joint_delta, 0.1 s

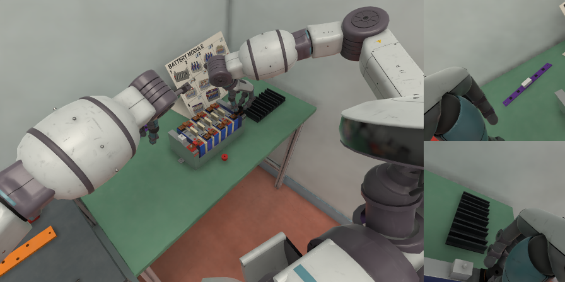R joints 132 28 -115 93 85 -104 155, 759 -167 152, 2 1 -100, -4 -100 -1, 15, tips 16 40 153, 34 70 153, 10 81 155. L joints 146 63 -107 128 68 -86 86, 642 261 308, 1 0 -100, -93 -36 0, 11, tips 22 -36 153, 23 -81 155, 9 -54 93. Torso joints 436. Base. Camera 101 331 850, 58 -32 -75, -50 -87 -2

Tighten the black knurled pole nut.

R521473462458590496570486t513524493i498494497m499484494 L500500503502501498501501t500500500i500500500m500500500 T499
